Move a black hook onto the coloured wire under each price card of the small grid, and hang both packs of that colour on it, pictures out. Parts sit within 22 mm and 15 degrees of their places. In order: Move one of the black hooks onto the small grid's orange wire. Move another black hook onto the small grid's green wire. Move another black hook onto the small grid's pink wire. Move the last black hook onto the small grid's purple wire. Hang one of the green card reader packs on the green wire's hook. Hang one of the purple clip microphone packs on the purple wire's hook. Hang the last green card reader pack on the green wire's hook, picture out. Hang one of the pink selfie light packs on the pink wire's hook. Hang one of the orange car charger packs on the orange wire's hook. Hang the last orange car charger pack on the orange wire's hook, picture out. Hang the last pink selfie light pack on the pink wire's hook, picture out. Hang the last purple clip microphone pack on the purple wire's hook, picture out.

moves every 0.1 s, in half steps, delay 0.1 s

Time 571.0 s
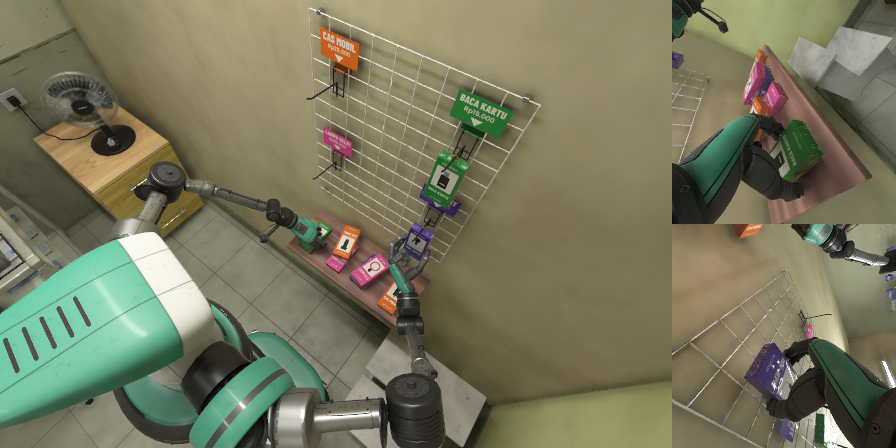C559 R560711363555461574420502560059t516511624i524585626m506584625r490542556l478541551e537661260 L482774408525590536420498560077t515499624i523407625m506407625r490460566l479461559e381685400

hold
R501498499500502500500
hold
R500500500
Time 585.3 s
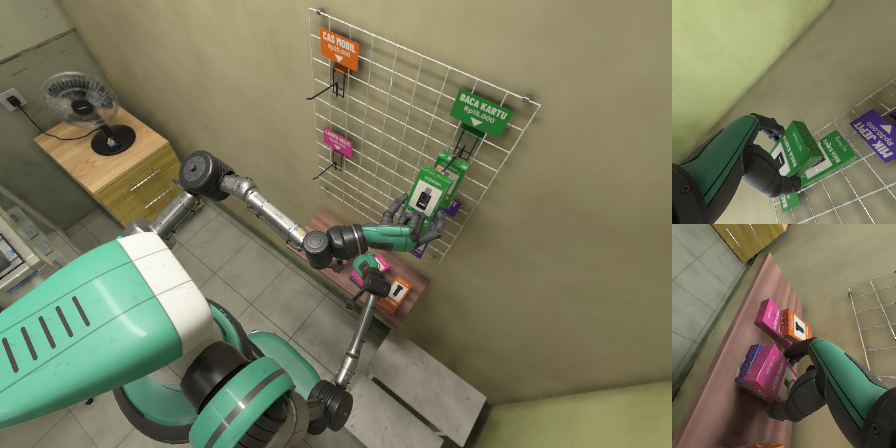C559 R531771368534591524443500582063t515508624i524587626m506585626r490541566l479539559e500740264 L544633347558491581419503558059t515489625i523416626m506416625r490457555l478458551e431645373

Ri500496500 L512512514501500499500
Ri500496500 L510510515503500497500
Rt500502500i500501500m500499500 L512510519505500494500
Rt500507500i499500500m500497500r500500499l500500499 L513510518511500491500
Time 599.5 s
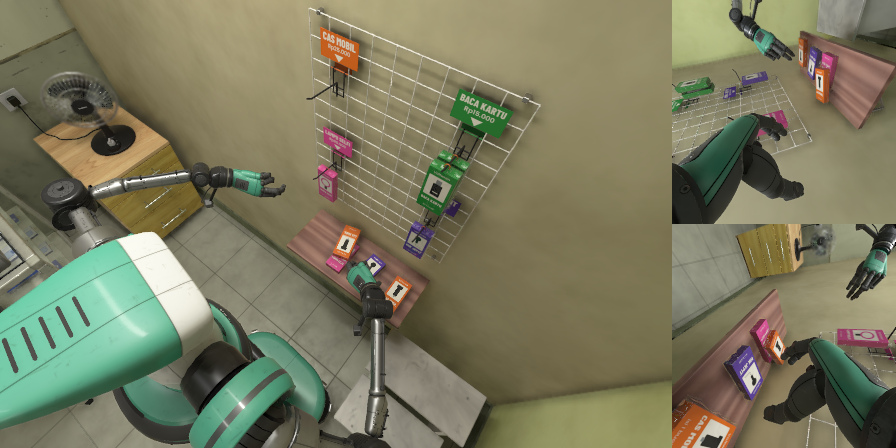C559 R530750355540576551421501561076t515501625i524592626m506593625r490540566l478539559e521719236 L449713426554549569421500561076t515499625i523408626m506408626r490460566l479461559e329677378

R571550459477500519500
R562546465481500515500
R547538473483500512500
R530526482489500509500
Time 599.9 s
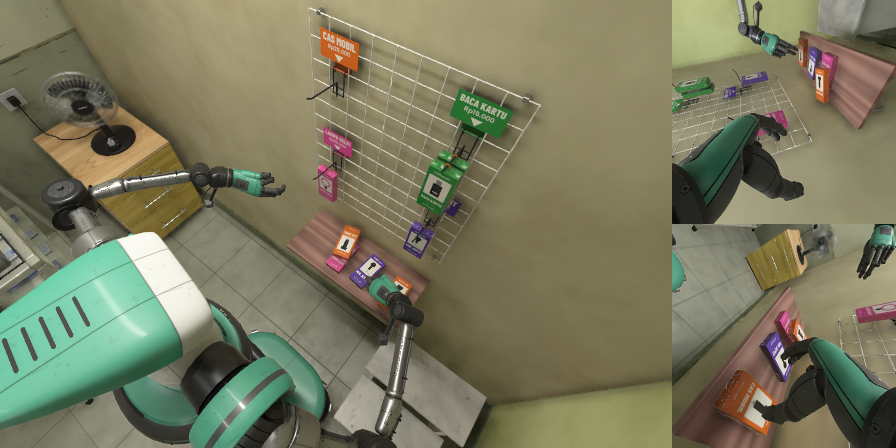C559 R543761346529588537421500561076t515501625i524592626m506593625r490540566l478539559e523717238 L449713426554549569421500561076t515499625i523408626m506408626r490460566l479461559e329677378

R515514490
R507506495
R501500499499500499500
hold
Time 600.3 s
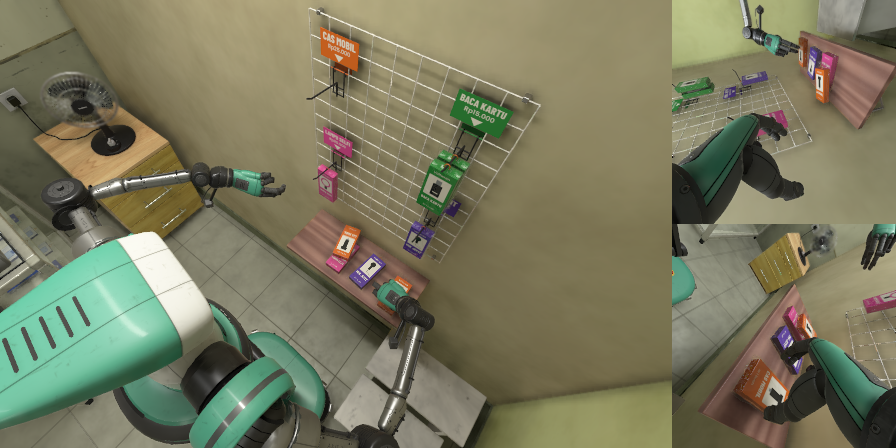C559 R548765343525591533421500561076t515501625i524592626m506593625r490540566l478539559e523718240 L449713426554549569421500561076t515499625i523408626m506408626r490460566l479461559e329677378

hold
hold
R504506504
R509514505
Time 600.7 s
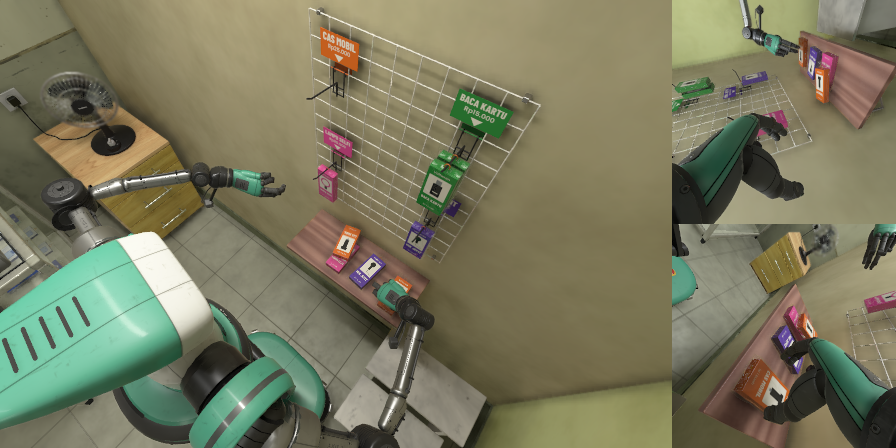C559 R548765343526591532421501561076t515501625i524592626m506593625r490540566l478539559e523717240 L449713426554549569421500561076t515499625i523408626m506408626r490460566l479461559e329677378

R513528509501502499500
R517538514
R516542515
R513538515
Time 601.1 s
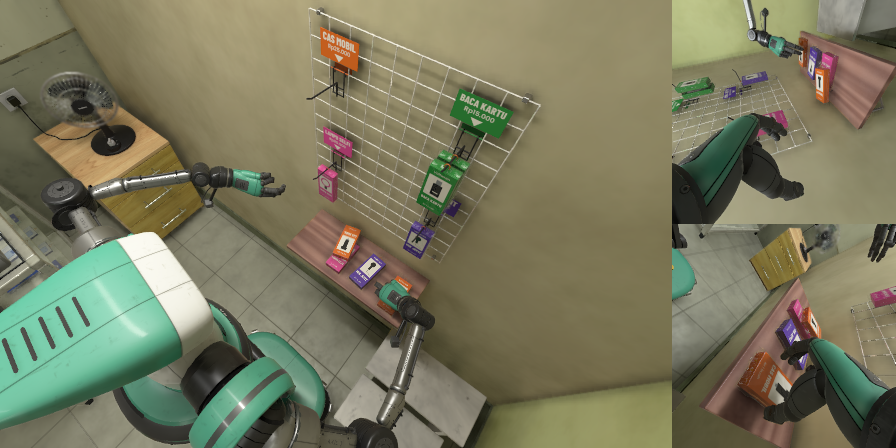C559 R551771345526591532421501562076t515501625i524592626m506593625r490540566l478539559e522719243 L449713426554549569421500561076t515499625i523408626m506408626r490460566l479461559e329677378

R509530511
R506520508
R503510503
hold
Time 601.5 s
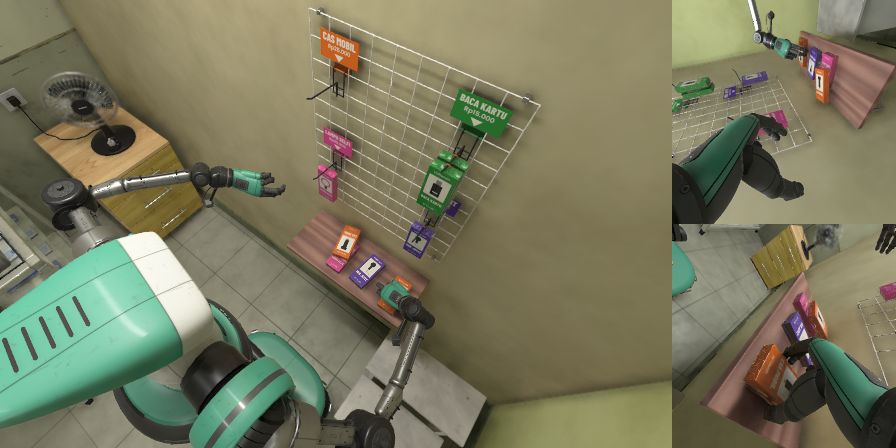C559 R552777347526591532421501562076t515501625i524592626m506593625r490540566l478539559e521722247 L449713426554549569421500561076t515499625i523408626m506408626r490460566l479461559e329677378

hold
hold
Rt500503500i500496500m500495500
hold
Rt500503500m500495500
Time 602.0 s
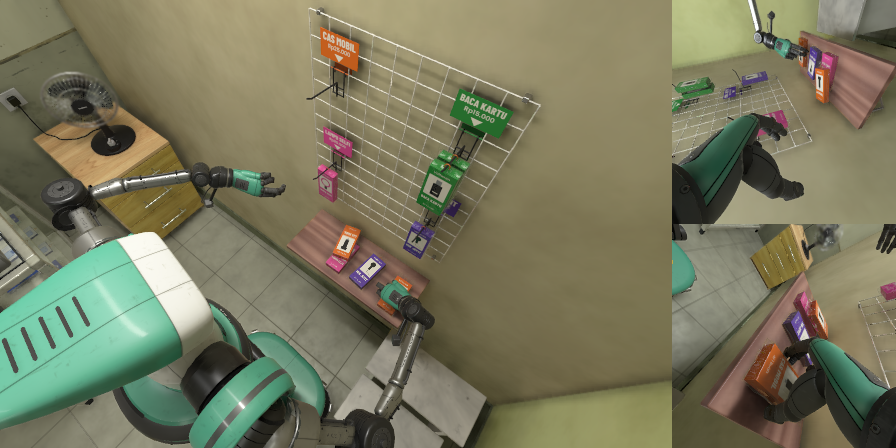C559 R552777347526591533421501562073t515502625i524590626m506590625r490540566l478539559e521722248 L449713426554549569421500561076t515499625i523408626m506408626r490460566l479461559e329677378

Rt500503500i500496500m501495500
Rt500503500m501495500
Rt500503500i500496500m500495500
Rt500503500i500496500m500495500
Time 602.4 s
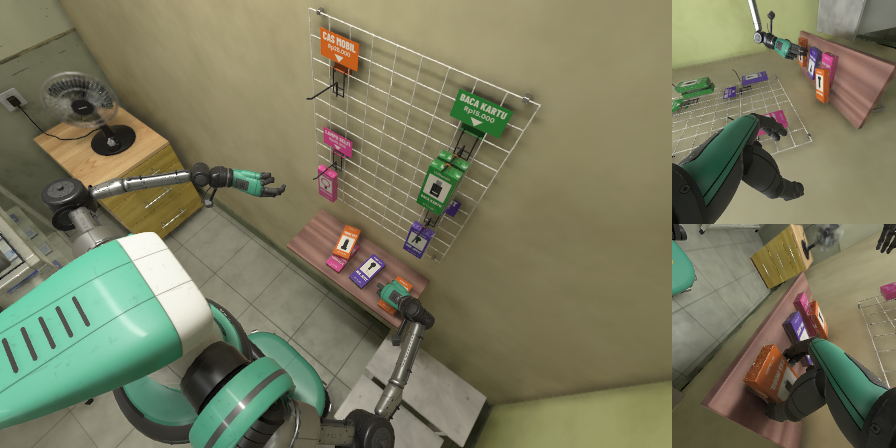C559 R552777347526591533421501562064t515506625i524586626m507584625r490540566l478539559e521722248 L449713426554549569421500561076t515499625i523408626m506408626r490460566l479461559e329677378

Rt500499500i500496500m499500500
Ri500496500m500501500
Ri500495500
Rt500499500
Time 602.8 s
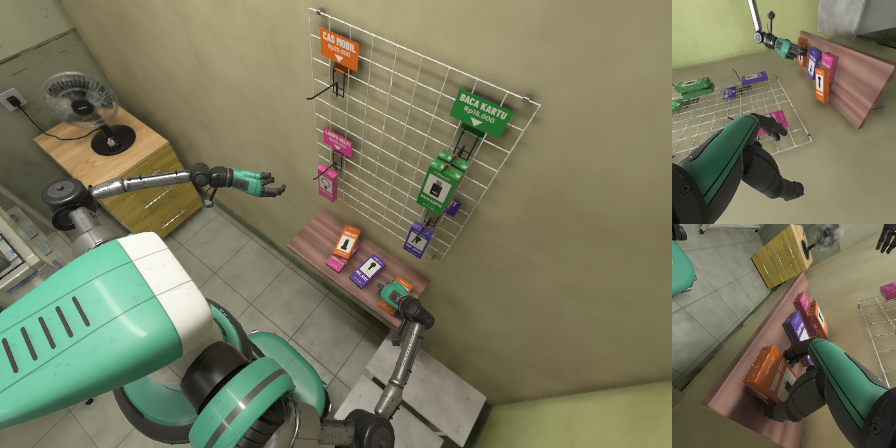C559 R552777347526591533421501562063t515505625i524582626m506584625r490540566l478539559e521722248 L449713426554549569421500561076t515499625i523408626m506408626r490460566l479461559e329677378

Rt500503500i500499500m500498500
Rt500509500i500499499m500496499r500500498l501500499
Rt500514500i499497500m500494499r500500497l501500497
Rt500511500i499495500
Rt500511499i499493499m500494499r500500497l501500497
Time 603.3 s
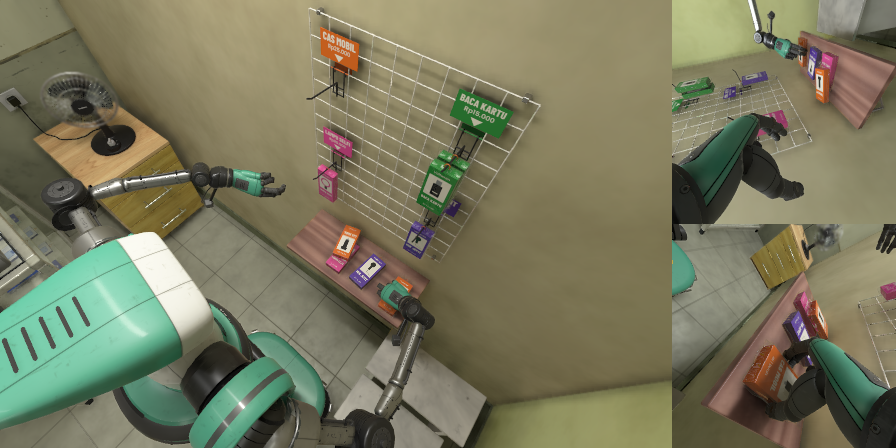C559 R552777347526591533421501562060t515507625i524582625m506582625r490540564l479540557e521722248 L449713426554549569421500561076t515499625i523408626m506408626r490460566l479461559e329677378

Rm500493499r500500497
Ri500493499l500500498
Rt501512500i500494500r500500497l500500498
hold
Rm500495499r500501497l500501498
R500494500
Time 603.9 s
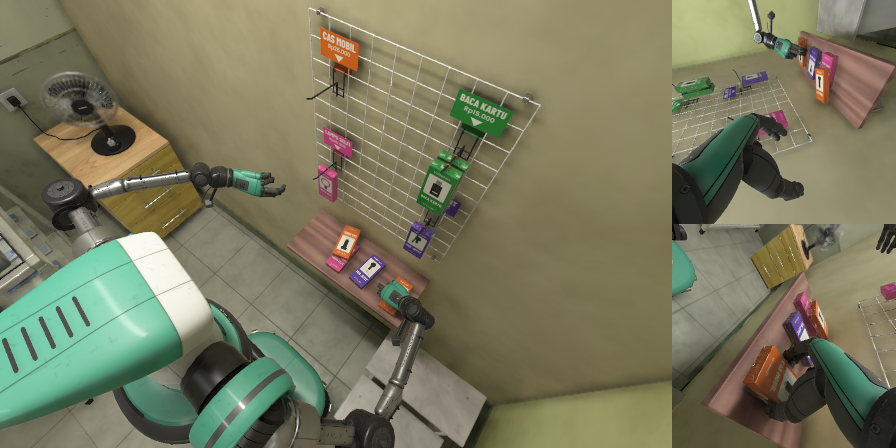C559 R552777347526591533421501562059t515507624i524581625m506581625r490540559l479540554e521722248 L449713426554549569421500561076t515499625i523408626m506408626r490460566l479461559e329677378

R499482499501500499500
R491462495507500495500r500501499l500501498
R481442491510500493500
R464428489517500488500
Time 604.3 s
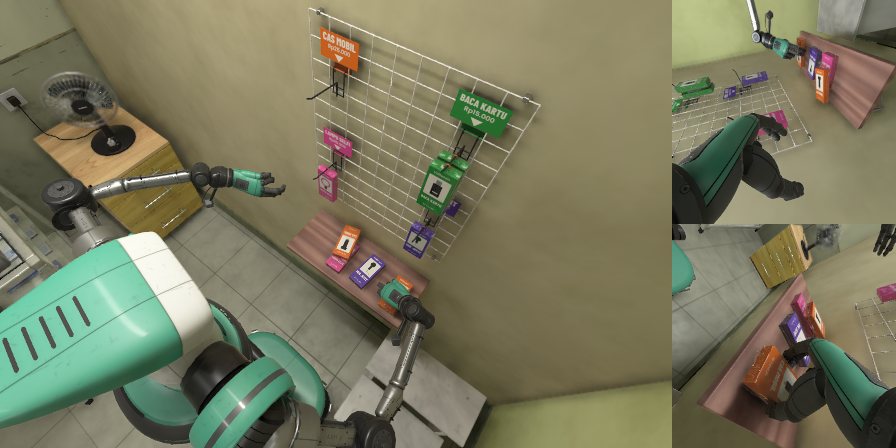C559 R552774347528590534421501562059t515507624i524581625m506581625r490541557l478541552e522721245 L449713426554549569421500561076t515499625i523408626m506408626r490460566l479461559e329677378

R443420488523500481500r499501499
R426420489528500479500
R418418492529500478500
R418416497529500478500
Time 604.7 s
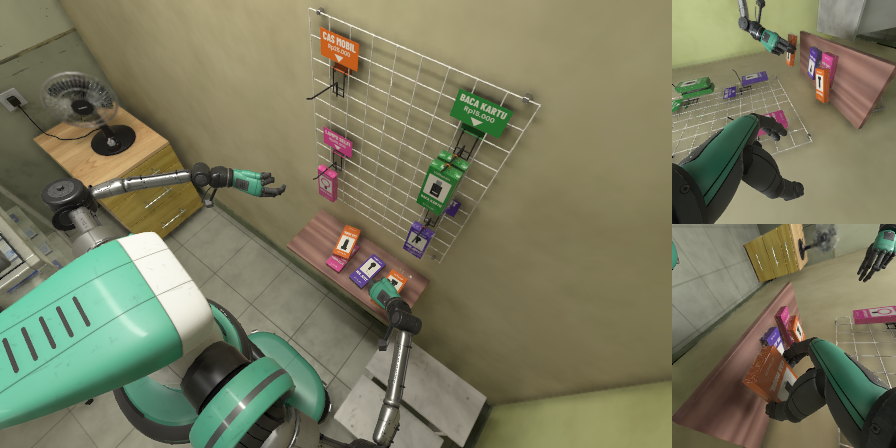C559 R542758345538580546422501562059t515507625i524581625m506581625r490542556l478541551e521717231 L449713426554549569421500562076t515499625i523408626m506408626r490460566l479461559e329677378

R421414506528498479500
R427412514525498482500e491498481
R434410521522498485500
R439408528518500487500
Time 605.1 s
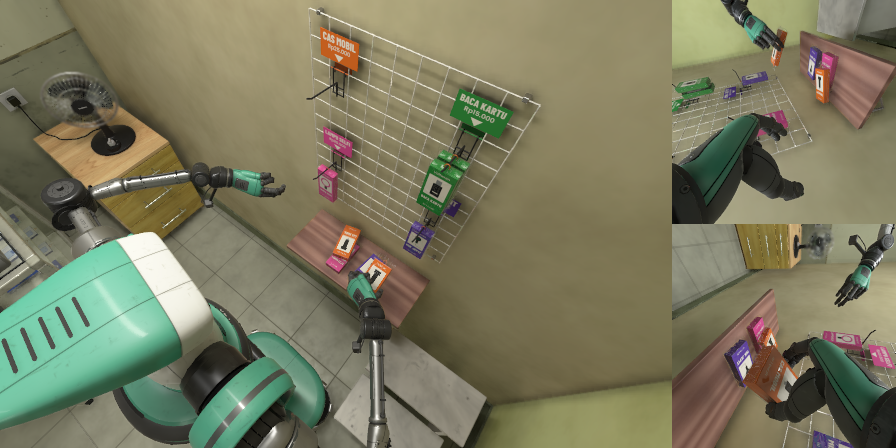C559 R527739347549563560422501562059t515507625i524581625m506581625r490542556l478541551e519712222 L449713426554549569421500561076t515499625i523408626m506408626r490460566l479461559e329677378

R443406535517500488500
R445406539515500490500
R446406540514498488500
R448406542514498488500e506532588
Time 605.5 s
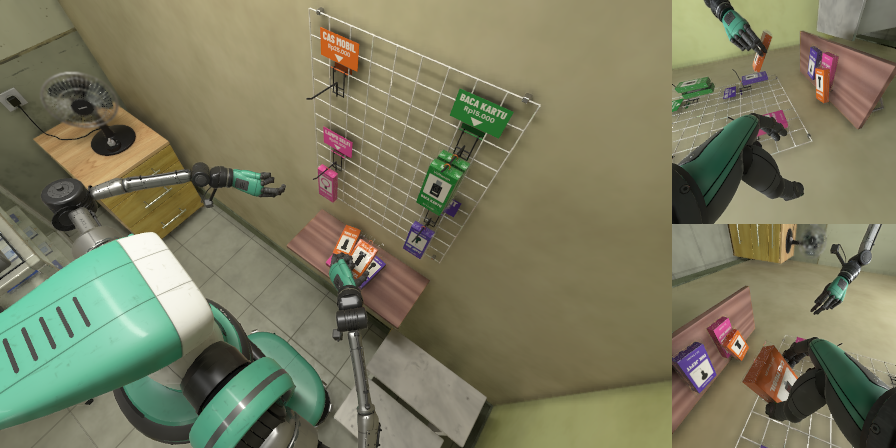C559 R515720354554551567422500563059t515507625i524581625m506581625r490542556l478541551e519718229 L449713426554549569421500561076t515499625i523408626m506408626r490460566l479461559e329678378

R448406542515500490500
R448406542515500490500
R449406540514500488500
R449406540512498490500
